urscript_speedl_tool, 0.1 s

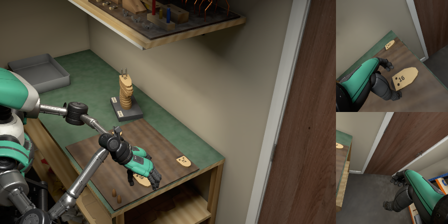R -57 970 995, 1 100 1, 100 -1 5, 61, tips 15 9 124, 21 85 126, 4 85 125, -12 86 122, -28 88 109. L -89 1189 1301, 2 100 1, -82 2 -57, 72, tips 15 -3 124, 24 -90 125, 6 -90 126, -10 -41 66, -21 -39 59. Base. Camera 1248, 2 56 83, 100 -3 0

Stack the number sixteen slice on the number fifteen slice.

speedl(in_tool([0.000, 0.000, 0.000, 0.00, 0.00, 0.00]), a=5) # right
rq_move(90) # right
set_thumb([0.000, 0.000, 0.000]) # right
set_index([0.000, 0.000, 0.000]) # right
set_middle([0.000, 0.000, 0.000]) # right
set_ring([0.000, 0.000, 0.000]) # right
set_little([0.000, 0.000, 0.000]) # right
speedl(in_tool([0.009, 0.000, 0.089, 0.00, 0.00, 0.00]), a=5) # left
rq_move(90) # left
set_thumb([0.000, 0.000, 0.000]) # left
set_index([0.000, 0.000, 0.000]) # left
set_middle([0.000, 0.000, 0.000]) # left
set_ring([0.000, 0.000, 0.000]) # left
set_little([0.000, 0.000, 0.000]) # left
set_base([0.000, 0.000, 0.00])
